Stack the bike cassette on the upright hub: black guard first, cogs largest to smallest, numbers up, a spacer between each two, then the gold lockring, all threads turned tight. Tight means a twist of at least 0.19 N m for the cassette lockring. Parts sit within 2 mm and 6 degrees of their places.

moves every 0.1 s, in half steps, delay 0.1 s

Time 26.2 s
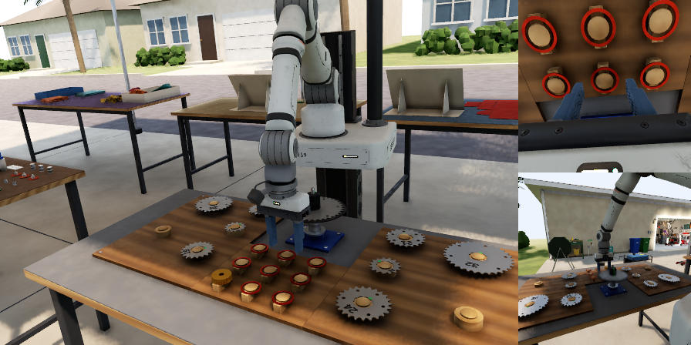C518 R506618467500600500417500556057e524491527

hold
R500506500
R500518500
R498526501
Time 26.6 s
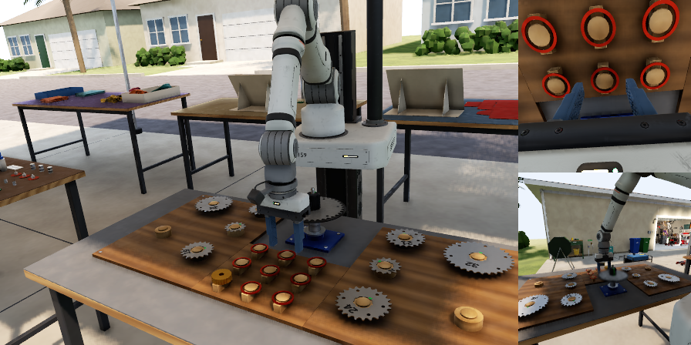C518 R506619467500600500417500556057e524492527

R498528501
R498520501
R500510500
hold
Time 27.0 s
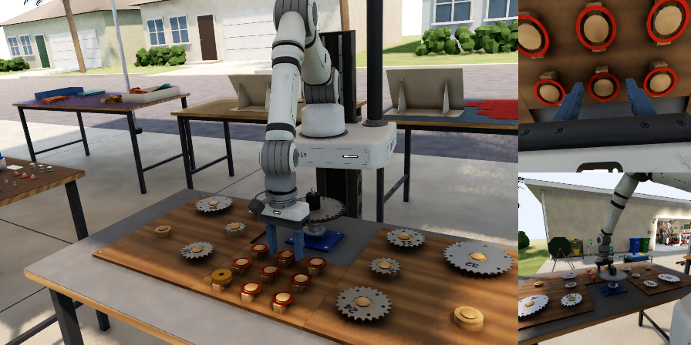C518 R505624467500600500417500556057e523495525

hold
R500498500500500500460
R500500500500500500460
R500500500500500500460
R500500500500500500460
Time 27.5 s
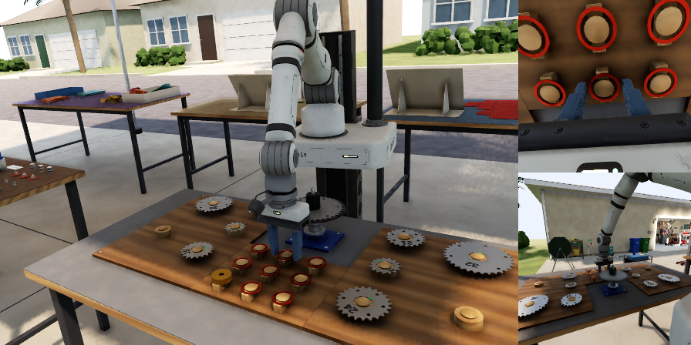C518 R505624467500600500417500556044e523495524

R500498500500500500490
R500500500500500500490
R500500500500500500490
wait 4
R501492502
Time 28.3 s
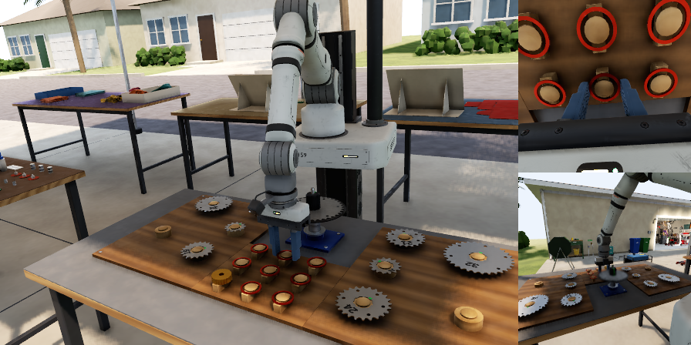C518 R505624467500600500417500556042e523495524

R501480502
R502456504
R505436506
R511416517
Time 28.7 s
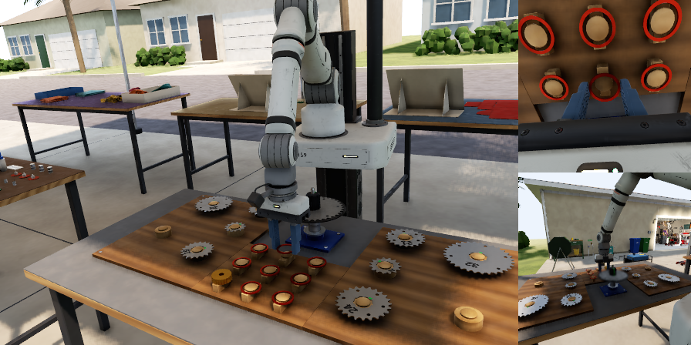C518 R506618467500600500417500556042e523493526

R520406530
R532406544
R541416557
R551430571
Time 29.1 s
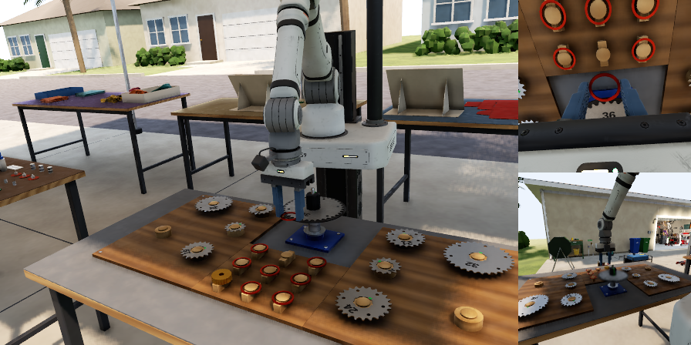C518 R510600474500600500418500557042e528479536

R555444579
R556466581
R553486574
R538508555
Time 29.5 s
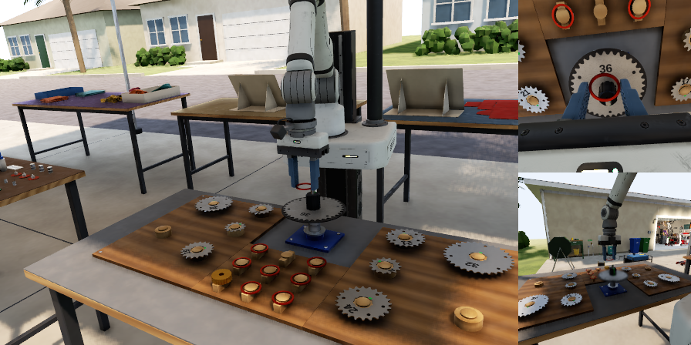C518 R521591489500600500417500556042e535466550

R525520534
R511518517
hold
hold
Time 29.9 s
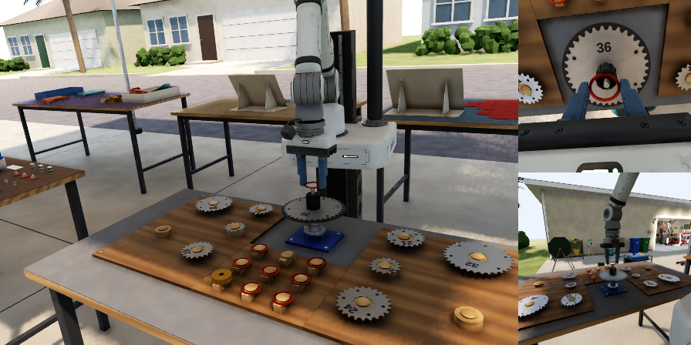C518 R526593496500600500417500556042e537464553

hold
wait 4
R499506503
R499512503
R497516504
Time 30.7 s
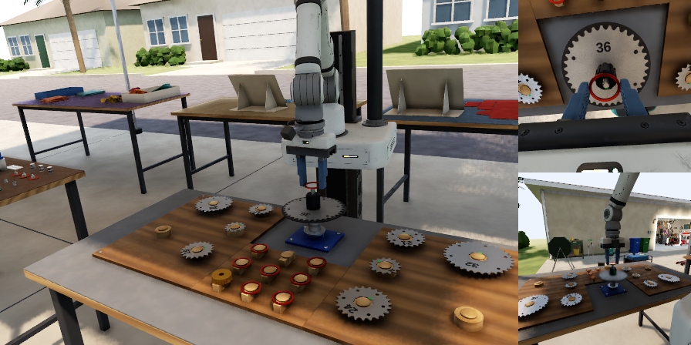C518 R526594496500600500417500556042e537464553

R498516501
R498518501
R501518502
R500516500
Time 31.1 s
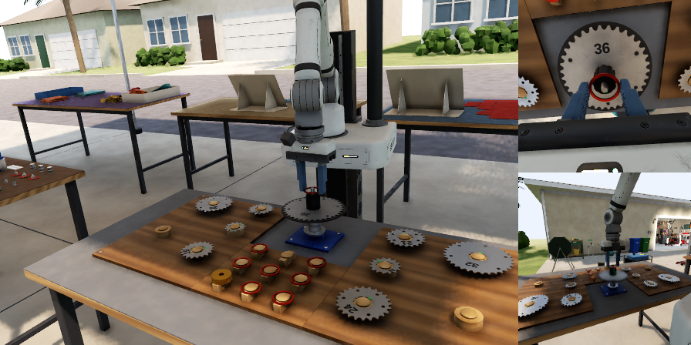C518 R525598496500600500417500556042e536465551

R500514500
R500518500
R501522502
R501526502
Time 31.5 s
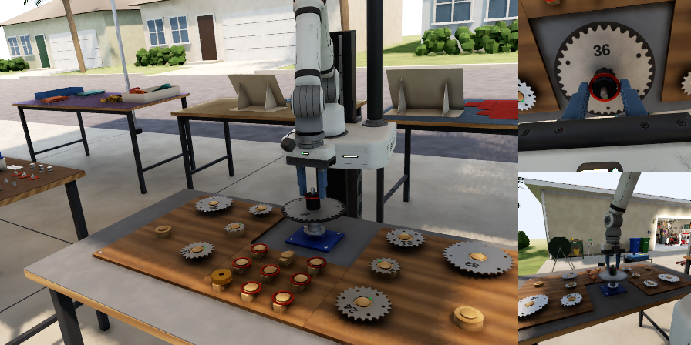C518 R525601496500600500417500556042e536467549

R501528502
R499528503
R499526503
R501516502
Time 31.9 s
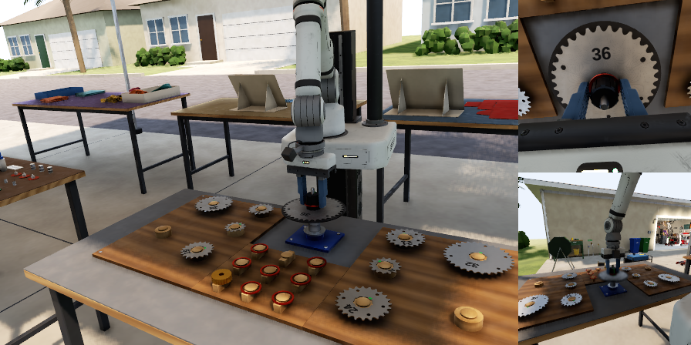C518 R525607496500600500417500556042e535470545

hold
R501502502
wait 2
R501502502500500500510
R501502502500500500509
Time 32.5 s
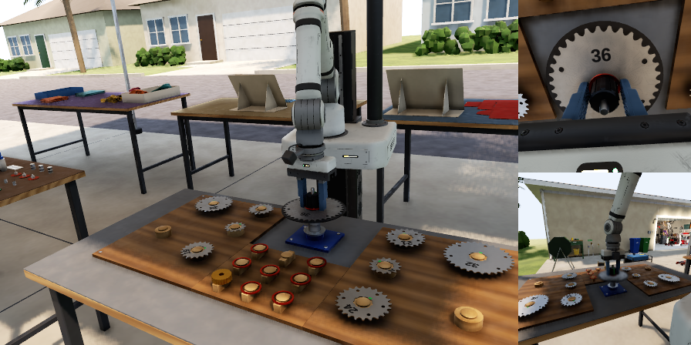C518 R525608496500600500417500556042e535471544

hold
hold
hold
hold
R498492501
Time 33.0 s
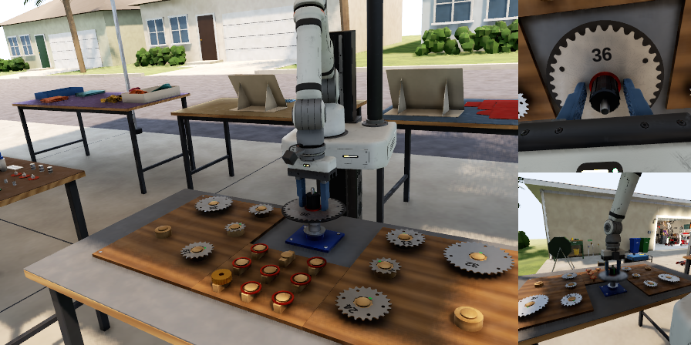C518 R525608496500600500417500556050e535471544

R498474501
R500450500
R500432500
R507420496498500496500
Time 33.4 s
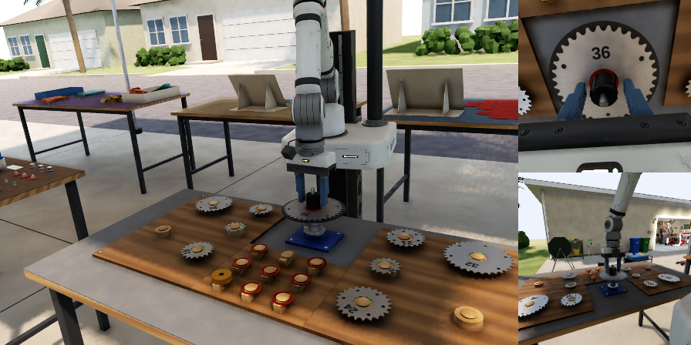C518 R525603496500600500417500556051e536468547

R519412488494500492500
R543414475490500485469
R573424462484502479500
R597446449482502475500
